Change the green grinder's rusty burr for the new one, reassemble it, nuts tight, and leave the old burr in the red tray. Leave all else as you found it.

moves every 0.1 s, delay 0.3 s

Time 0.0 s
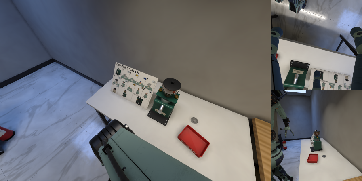C550 R484628269500600500429500570142t500418647i571541647m429541647e533511221 E545550

hold
R499503500
R499510499e501510500
R499518499e503520500
R499524498e503526500
R499523500500500500500e502524501
R501521502e502523501
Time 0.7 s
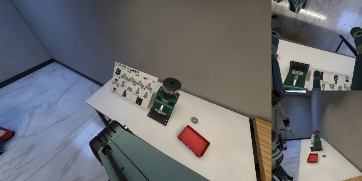C550 R483629268500600499429500570142t500418647i571541647m429541647e532510221 E545549

R502520502e502522500
R501519500e502521499
R500514500e504519497
R501507501e503512497
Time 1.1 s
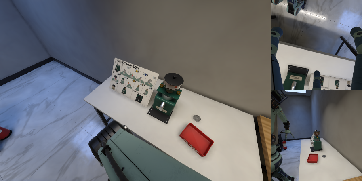C550 R483628268499600499429500570142t500418647i571541647m429541647e533511221 E545550

hold
hold
hold
hold
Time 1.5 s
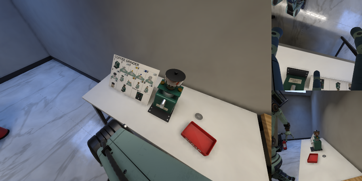C550 R483626268499600499429500570142t500418647i571541647m429541647e535512221 E545550

R509497502501502500500
R520492505501504499500
R533487509500506499500
R541483512500507500500
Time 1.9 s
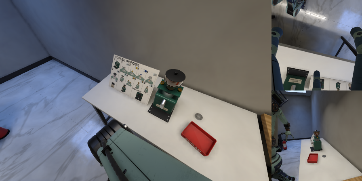C550 R484626268500600499429500571142t500418647i571541647m429541647e535512221 E545550

R546481513500508500500
R547481513500509499500
R548481514500509499500
R547481514500509499500
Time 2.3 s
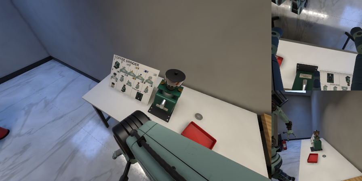C550 R499620273499600500436500577142t500418647i571541647m429541647e541511214 E545550

R548480513500509499500
R548480513500509499500
R548480514500509499500
R547481514500509499500
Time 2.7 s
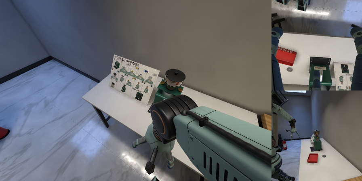C550 R519612279499600500447500585142t500418647i571541647m429541647e545510206 E545550

R547481514500509499500
R547481514500508499500
R548480514500508499500
R548480514500509499500
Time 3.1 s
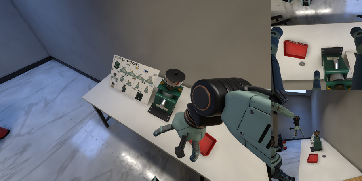C550 R539603285499600500458500591142t500418647i571541647m429541647e545510203 E545550

R548480514500509499500
R547481514500509499500
R548481514500509499500
R547482514500509499500
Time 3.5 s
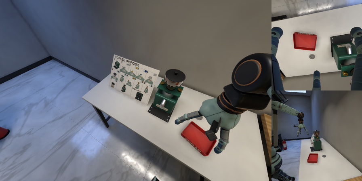C550 R560595291499600500470500596142t500418647i571541647m429541647e545510207 E545550

R547481514500509499500
R547481513500508499500
R547481513500508499500
R543483513500508499500
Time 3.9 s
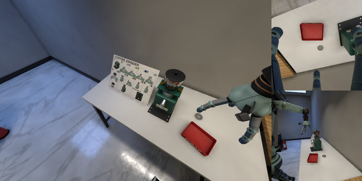C550 R581586297499600500483500599142t500418647i571541647m429541647e548512216 E545550

R534487510500507499500
R524491507500505499500
R511495503
hold
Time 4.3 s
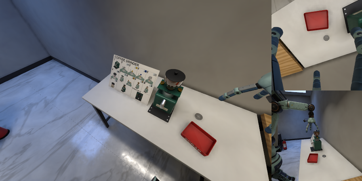C550 R600578303499600500495500600142t500418647i571541647m429541647e555516227 E545550

hold
hold
hold
B500502500
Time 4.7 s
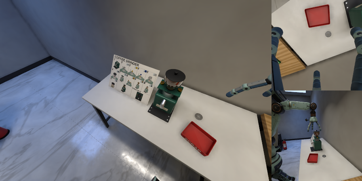C550 R604576304500600500498500600142t500418647i571541647m429541647e559519230 E545550

B500506500
B501510500
B501514500
B501518500
B502522500
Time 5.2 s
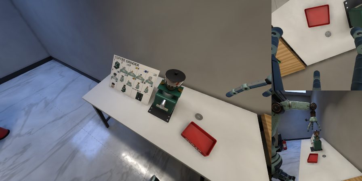C550 R604577304500600500498500600142t500418647i571541647m429541647e558519231 E545550

B502525500
B502528500
B502530500
R500500500 B502533500
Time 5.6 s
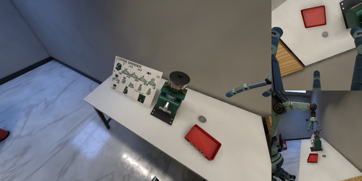C550 R604576304500600500498500600142t500418647i571541647m429541647e558519231 E545550

B502535500
B502537500
B503538500
B503538500
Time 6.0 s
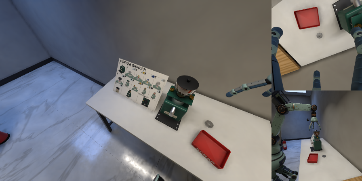C550 R604577304500600500498500600142t500418647i571541647m429541647e558519231 E545550

B503538500
B502538500
B502538500
B503536500
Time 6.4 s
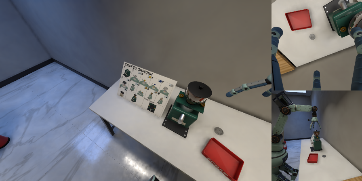C550 R604577304500600500498500600142t500418647i571541647m429541647e558519230 E545550

B503534500
B502533500
B502530500
B502527500
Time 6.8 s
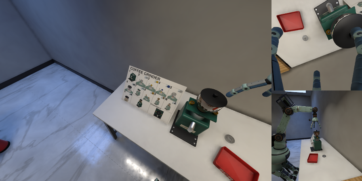C550 R605576304500600500498500600142t500418647i571541647m429541647e559519230 E545550

B502524500
B501521500
B501517500
B501513500
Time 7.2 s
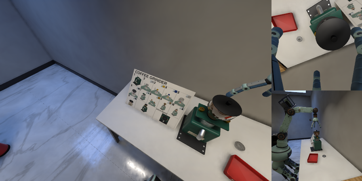C550 R605576304500600500498500600142t500418647i571541647m429541647e559519230 E545550

B501509500
B500505500
hold
hold
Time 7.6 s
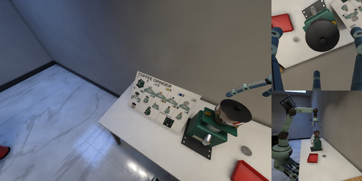C550 R605576304500600500498500600142t500418647i571541647m429541647e559519230 E545550

hold
hold
hold
hold
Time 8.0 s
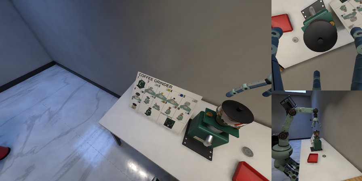C550 R604576304500600500498500600142t500418647i571541647m429541647e559519230 E545550

hold
E494500
E475501
E445503
E412505
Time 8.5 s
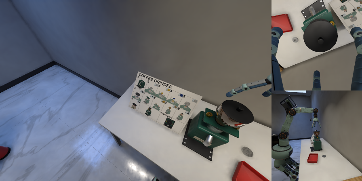C550 R604577304500600500498500600142t500418647i571541647m429541647e559519230 E545550

E383507
E362508
E354508
E357508
